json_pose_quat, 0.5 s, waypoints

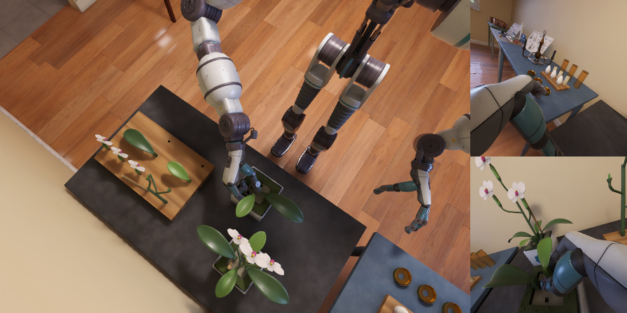R 592 -12 150, 10 82 -57, 99 -12 -1, 15, tips 21 35 153, 23 85 155, 9 55 92. L 341 422 131, 74 -27 -61, -35 -94 0, 119, tips 21 22 147, 30 -138 149, 6 -138 150. Base. Camera 786 56 1147, -26 -19 -95, -59 81 0
{"right": {"position": [0.592, -0.012, 0.150], "rotation": [0.310, -0.665, -0.585, -0.345], "gripper": 0.015, "thumb": [0.021, 0.035, 0.153], "index": [0.023, 0.085, 0.155], "middle": [0.009, 0.055, 0.092]}, "left": {"position": [0.341, 0.422, 0.131], "rotation": [0.076, 0.885, -0.158, 0.432], "gripper": 0.119, "thumb": [0.021, 0.022, 0.147], "index": [0.030, -0.138, 0.149], "middle": [0.006, -0.138, 0.150]}, "base": [0.000, 0.000, 0.000]}

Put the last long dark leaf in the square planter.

{"right": {"position": [0.591, -0.092, 0.169], "rotation": [0.285, -0.712, -0.522, -0.374], "gripper": 0.013, "index": [0.023, 0.082, 0.155]}, "left": {"position": [0.342, 0.422, 0.131]}}
